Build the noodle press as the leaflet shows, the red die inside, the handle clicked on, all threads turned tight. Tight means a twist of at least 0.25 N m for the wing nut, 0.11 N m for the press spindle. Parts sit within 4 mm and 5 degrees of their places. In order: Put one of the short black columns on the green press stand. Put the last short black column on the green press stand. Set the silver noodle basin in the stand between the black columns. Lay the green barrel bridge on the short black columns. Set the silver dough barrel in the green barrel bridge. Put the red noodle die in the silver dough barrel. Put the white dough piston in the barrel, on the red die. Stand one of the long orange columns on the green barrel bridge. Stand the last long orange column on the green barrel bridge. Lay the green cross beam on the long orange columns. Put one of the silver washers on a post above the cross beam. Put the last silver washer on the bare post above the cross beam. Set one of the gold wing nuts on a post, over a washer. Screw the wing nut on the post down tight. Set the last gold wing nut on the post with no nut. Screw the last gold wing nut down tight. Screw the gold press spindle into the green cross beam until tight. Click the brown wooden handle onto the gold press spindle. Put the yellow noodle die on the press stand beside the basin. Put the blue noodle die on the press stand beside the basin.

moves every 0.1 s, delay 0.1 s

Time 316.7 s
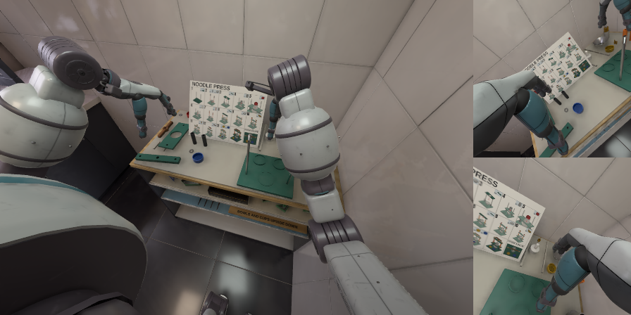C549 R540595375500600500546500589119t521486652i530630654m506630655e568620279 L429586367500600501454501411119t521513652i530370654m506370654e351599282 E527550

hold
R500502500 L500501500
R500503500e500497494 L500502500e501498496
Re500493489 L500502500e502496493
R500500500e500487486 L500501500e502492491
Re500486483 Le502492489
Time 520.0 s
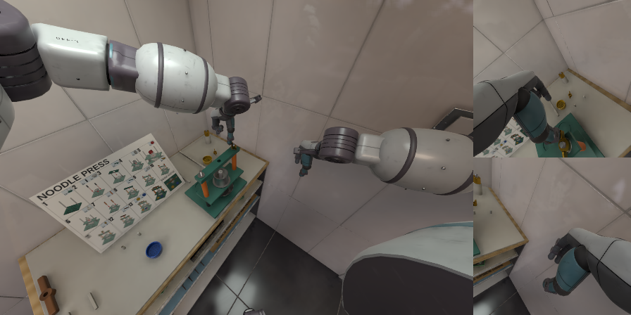C545 R568625360500600501518499598049t521523653i534592654m510592655e664557277 L491608391502600497562496421046t515487651i521397653m509446593e411512319 E485546

L498498500
L495495499
L496489499t501500501
L501485497t503502501e500488497
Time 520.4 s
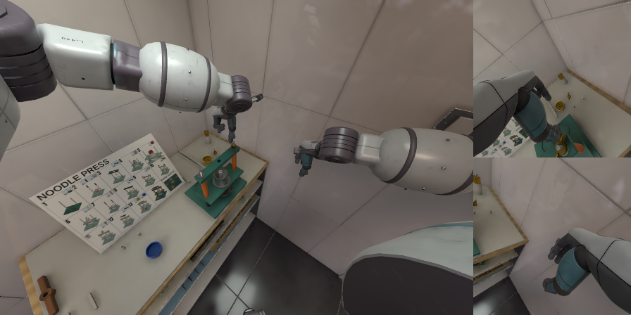C545 R568625360500600501518499598049t521523653i534592654m510592655e665556276 L490607391502600498562497422043t518485651i521397653m509446593e410511318 E485546

L507487489500500501500
L512493480501500501500t503502500
L516498473501500501500
L517500471501499501500e510494501
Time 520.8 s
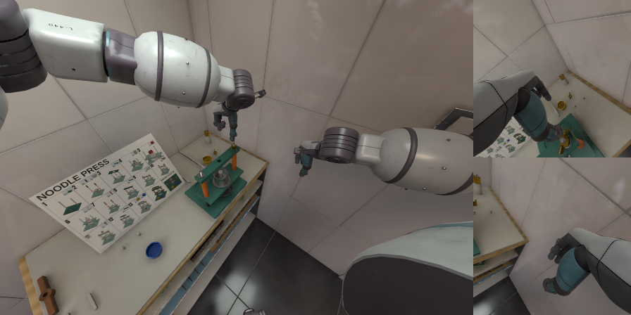C545 R568624360500600501518499598049t521523653i534592654m510592655e664556276 L493602386501600499562498421045t521487652i521397653m509446593e411507318 E485546

L516501475501500501500e511494502
L512501482501500501500
L506502490
hold
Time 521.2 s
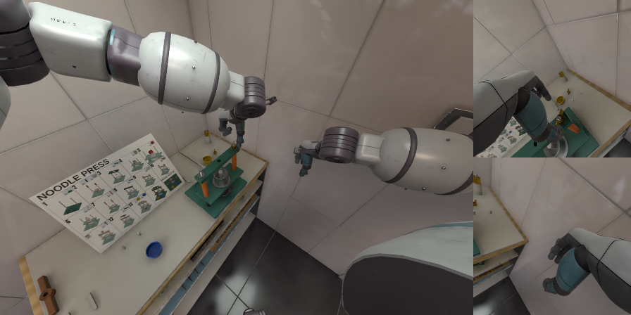C545 R568625360500600500518500598049t521523653i534592654m510592655e664556277 L499603377500600501562500422046t522487652i521397653m509446593e414505318 E485546

L500499500
hold
Lt500500499i501502497
L500503500t500496494i501505492
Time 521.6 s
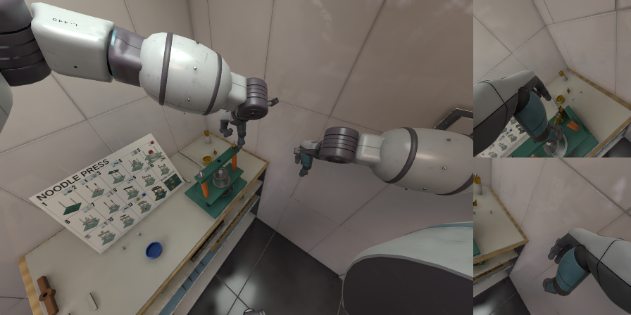C545 R568624360500600501518499598049t521523653i534592654m510592655e665556276 L499602376500600500562500422046t522487652i521397653m509446593e414505318 E485546

L500507499t502492486i503508486
L500510499t502490483i502509486
L500510499t502491488i502509491
L500510500t501491494i502509496
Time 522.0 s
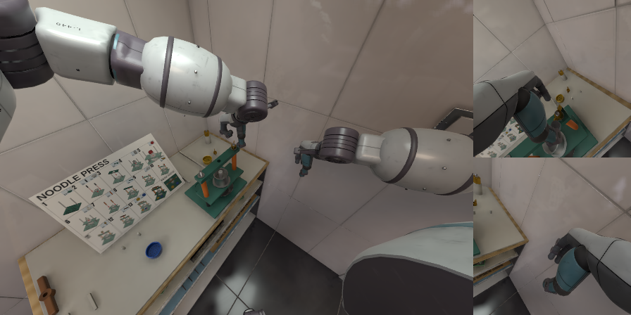C545 R568624360500600501518499598049t521523653i534592654m510592655e665556276 L499605376500600500562500422030t524477637i524408637m509446593e414507319 E485546

L500510499t500490498i501509499
L501510499i501505500
L501509499i500504500
L500509500t501500500e504502502
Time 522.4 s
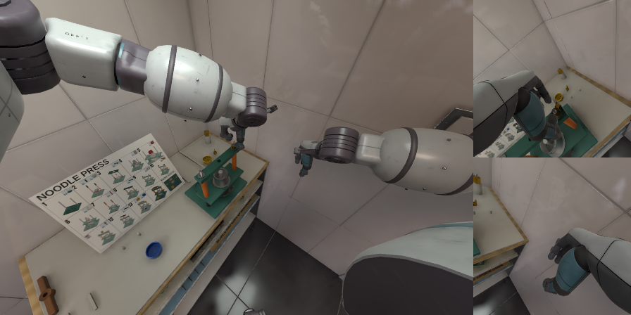C545 R568624360500600501518499598049t521523653i534592654m510592655e665556276 L499609376500600500562500422015t524467633i526417635m509446593e415510320 E485546

L500509500t500501500i500502500
L500509499t500498500
L500508499t500498499i501504499m500500499
L500505500500503501500t500499500i500501500m499500500
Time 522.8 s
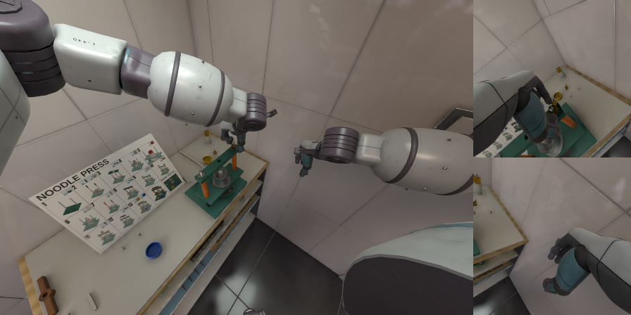C545 R568624360500600501518499598049t521523653i534592654m510592655e665556276 L499613375500600500562500422013t524466633i526419635m509446593e416511320 E485546

L500502500500508501500t500499500i500501500m500500499
L500500500500514500500i500498500m500500501
L499500500500517500500
L499500501499519500500i500499500e483496492
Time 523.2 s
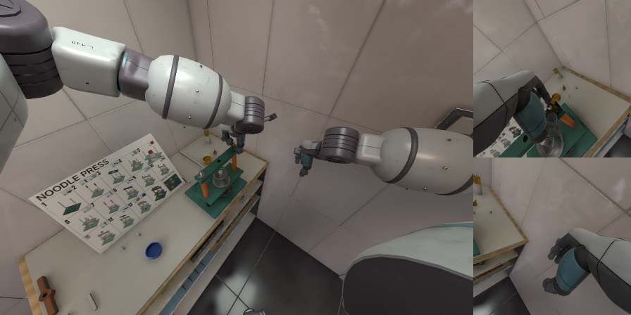C545 R568624360500600501518499598049t521523653i534592654m510592655e664556276 L499613375499600500551501414011t524464633i526420635m508446593e412511319 E485546

L499500501499520500500
L500500501500521499500t499500500
L500502500500521499500e480498492
L500501500500521499500
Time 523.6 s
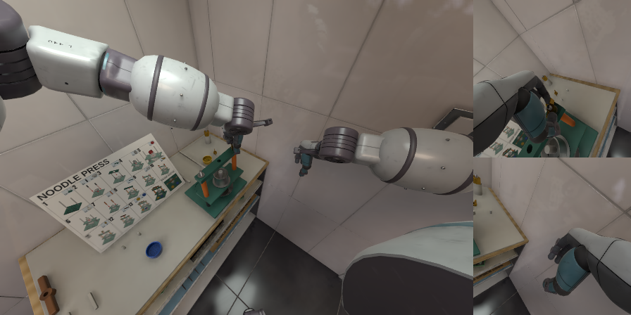C545 R568625360500600501518499598049t521523653i534592654m510592655e664556277 L499614376499600500525500403012t525464633i526419635m508446593e405510316 E485546

L500500501500520500500
L500500501499520500500
L500500501499520499500e483499491
L500500500499521499500
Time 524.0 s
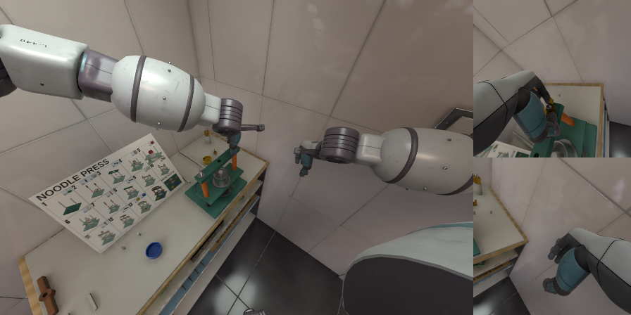C545 R568624360500600501518499598049t521523653i534592654m510592655e665556276 L499614376499600500496500400012t524464633i526419635m508446593e398509313 E485546

L500500500500521499500
L500501500500520499500i499501500e487499493
L500500501500520499500
L500500501499520500500
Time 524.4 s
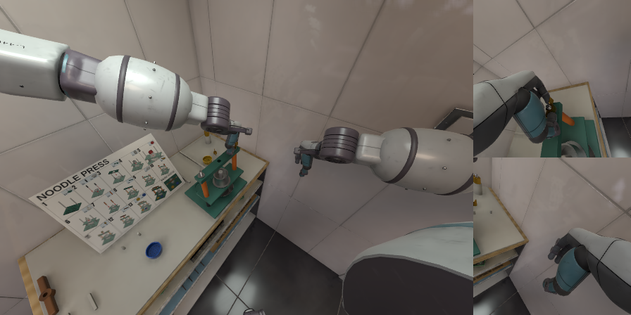C545 R569624360500600501518499598049t521523653i534592654m510592655e665556276 L500614376500600500468500405012t524464633i526419635m508446593e393508310 E485546

L500499501499521500500i500501500
L500500501500521500500e498491495
L500500500500520500500
L500500500499519500500i500501500
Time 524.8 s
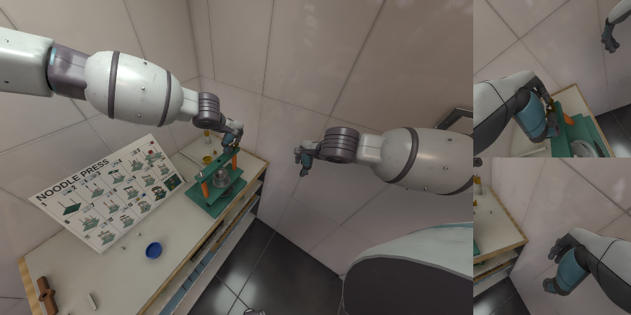C545 R568624360500600501518499598049t521523653i534592654m510592655e665556276 L500614376499600501442500419012t524464633i526419636m508446593e392505308 E485546

L500501500499518500500
L500500501500515499500
L500500500500510499500e500500500
L500500500500505500500i500502499
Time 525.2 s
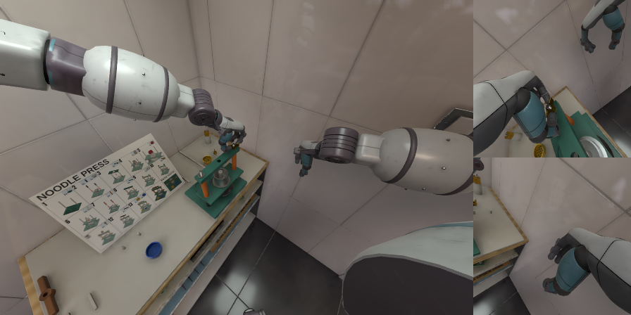C545 R568625360500600501518499598049t521523653i534592654m510592655e664556276 L499614377500600501425500434012t524464633i526419636m508446593e392504308 E485546

hold
L500500500499501500500
hold
L500500500500500500500
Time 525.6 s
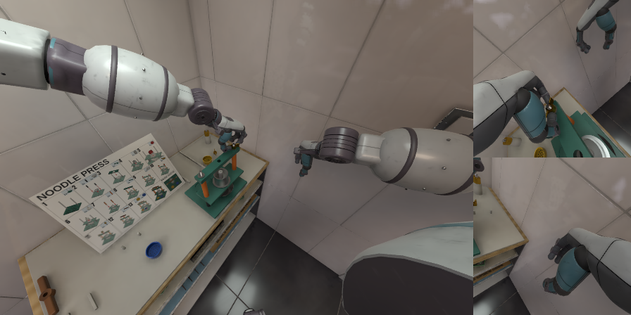C545 R568624360500600501518499598049t521523653i534592654m510592655e664556276 L499614377500600500423500436011t524464633i526420635m508446593e393504308 E485546

hold
Lt500499500
L500500499500501500500i500501499
L500500499500504500500
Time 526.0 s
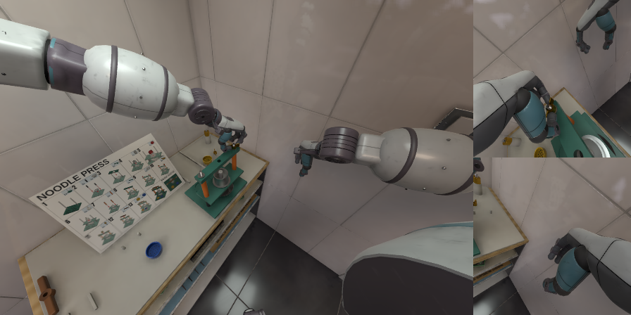C545 R568624360500600501518499598049t521523653i534592654m510592655e665556276 L499614377499600500423500436011t524464633i526420635m508446593e393504308 E485546

L500500500500508500500
L500500500500513500500i500501500
L500501499499517500500
L501501499499519500500
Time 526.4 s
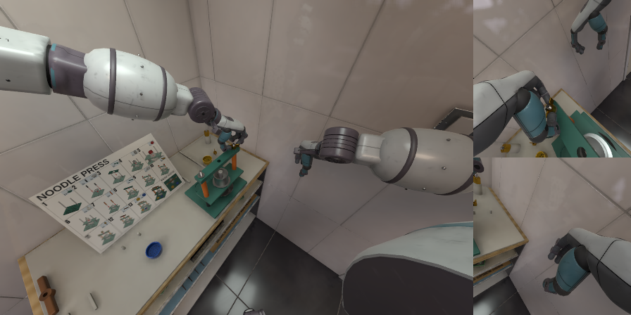C545 R568624360500600501518499598049t521523653i534592654m510592655e664556276 L499614377499600501415500447011t524464633i526420635m508446593e389512308 E485546

L501501499499520500500t500501500e490537502
L501501500500519500500
L501501499500518500500
L501502499499514500500i500500499
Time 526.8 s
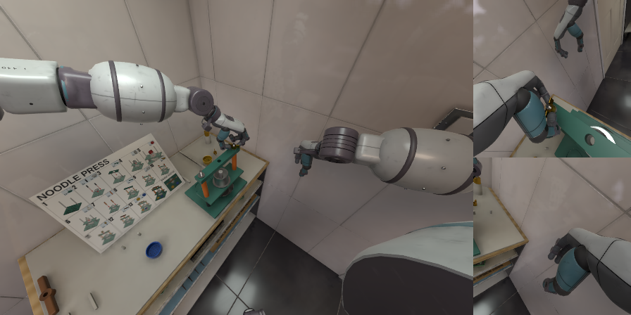C545 R568625360500600501518499598049t521523653i534592654m510592655e665557276 L500614377500600501404500471011t524465633i526420635m508446593e386526309 E485546

L501501499500510500500
L500500500500505500500
L500500499500502500500
hold
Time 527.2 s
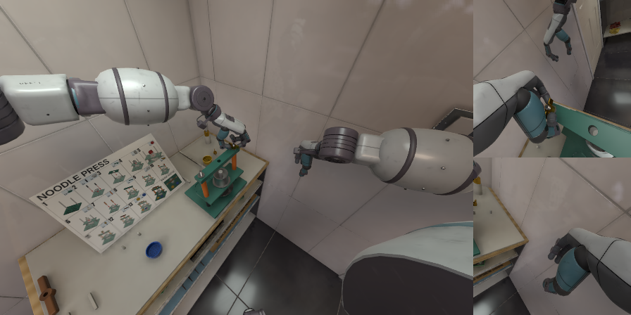C545 R568625360500600501518499598049t521523653i534592654m510592655e664557276 L500614377500600500401500483012t524465633i526419635m508446593e386530310 E485546

Li500501500
L500500500500501500500
L500500500500504500500i500501501
L500500499500508500500t500499500
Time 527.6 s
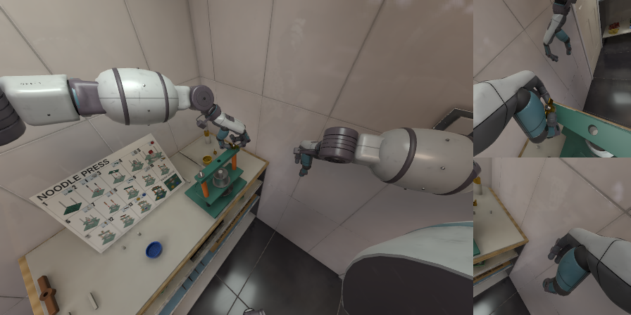C545 R568625360500600501518499598049t521523653i534592654m510592655e664557277 L500614377500600500401500484012t524465633i526419635m508446593e386531310 E485546

L501500499500513500500e505511505
L501501499500516500500
L501501500500519501500
L500500500499520501500
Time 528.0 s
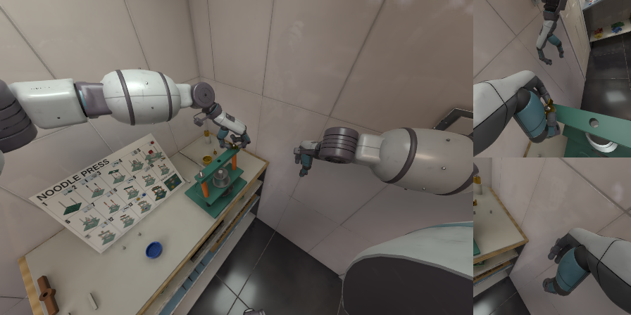C545 R568625360500600501518499598049t521523653i534592654m510592655e665556276 L500614377500600501400500503011t524464633i526419636m508446593e389537312 E485546

L501500500499519500500i500501499e515511509
L501500499499517500500
L500500499500514501500
L500500499500510501500
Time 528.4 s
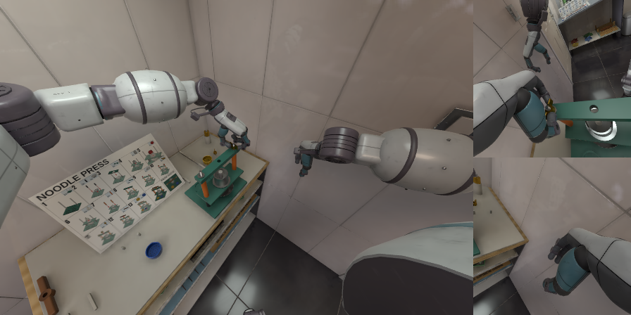C545 R568624360500600501518499598049t521523653i534592654m510592655e664556276 L500614377500600500404500529011t524464633i526419635m508446593e394541315 E485546

L500499500500505500500
L500500500
hold
hold
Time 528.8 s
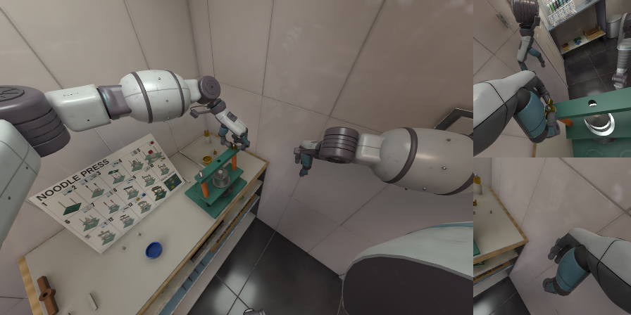C545 R568624360500600501518499598049t521523653i534592654m510592655e665556276 L501614377500600500406500535011t524464633i526419635m508446593e395542316 E485546

L500500499500504500500
L500500499500508500500
L500500499500513500500
L501500499500517501500e517502508
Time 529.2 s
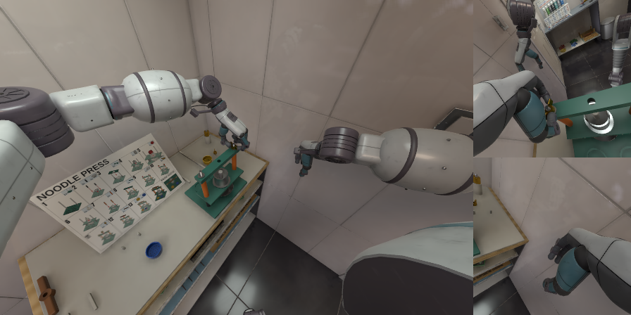C545 R568624360500600501518499598049t521523653i534592654m510592655e665556276 L500614377500600500410500544011t524464633i526419635m508446593e397543317 E485546

L501500499499519501500
L501499499499520501500
L500500499500519500500e520501509
L500499499500518500500t500500499
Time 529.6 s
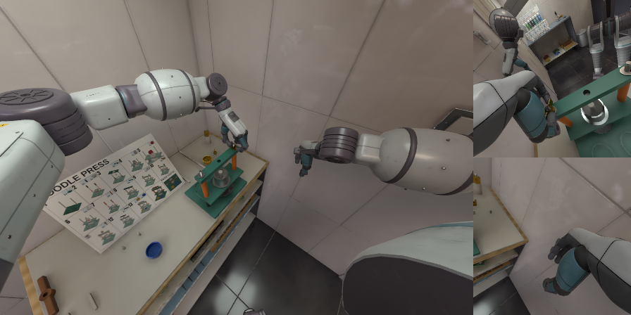C545 R568625360500600501518499598049t521523653i534592654m510592655e664556276 L501614376500600500425500566012t525465633i526419635m508446593e405544320 E485546

L500499499500514501500t499500499
L501500499500510501500
Lt499499500
L500499500500502500500
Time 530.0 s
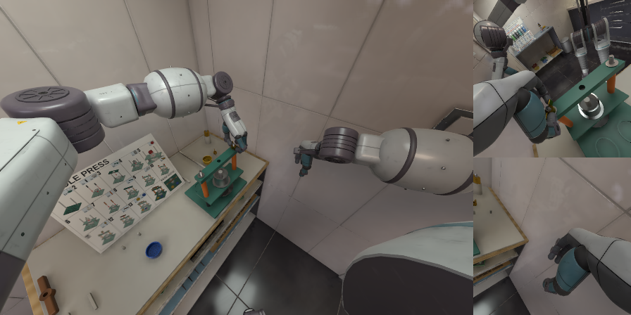C545 R568625360500600501518499598049t521523653i534592654m510592655e664556276 L501614376500600500436500577012t525465633i526419635m508446593e409544322 E485546

hold
hold
L500500499500504500500t498498499
L500500499500509500500
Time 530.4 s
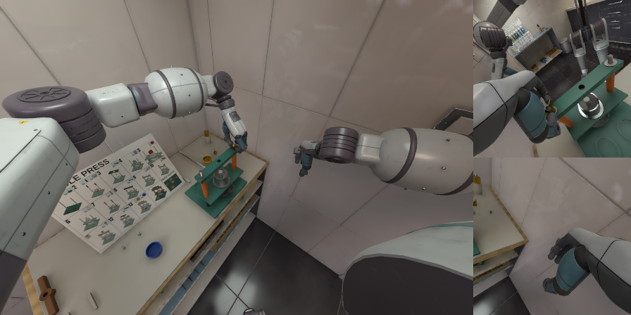C545 R568625360500600501518499598049t521523653i534592654m510592655e664556276 L501614377500600500437500578012t525465633i526419635m508446593e410544322 E485546

L500500499500514501500
L500499499500517501500e518496506
L500499499499519501500
L501499499499520500500i500502499
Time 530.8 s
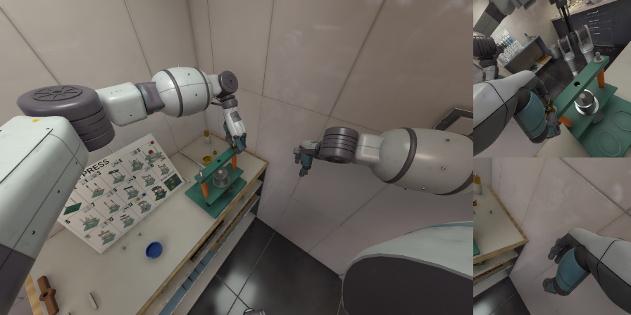C545 R568625360500600501518499598049t521523653i534592654m510592655e664557276 L501614376500600500456500590012t525465633i526419636m508446593e416544324 E485546

L501499499500519500500
L501499499500518501500t498498500e517495505
L500499499500515501500
L500499499500511501500t496497499
